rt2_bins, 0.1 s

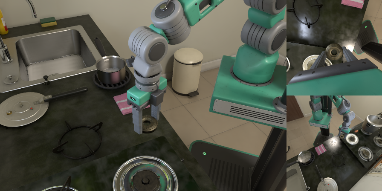R 344 402 171, 0 -1 -100, -38 -93 0, 65. Camera 162 921 736, 27 -72 -64, -94 -35 0

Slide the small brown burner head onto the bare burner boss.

0 123 145 130 128 128 128 127
